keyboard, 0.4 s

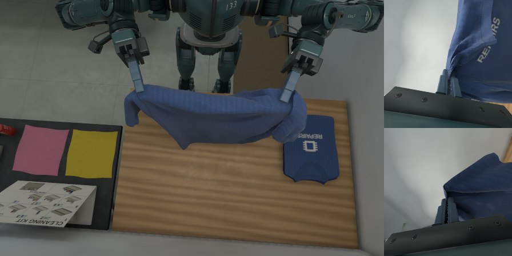R -131 518 214, 27 20 -94, -5 98 19, 3. L 215 523 190, -40 21 -90, 8 98 19, 4. Base. Camera 2018, -1 98 22, 100 1 0

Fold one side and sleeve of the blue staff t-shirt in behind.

R> x3 L> x4
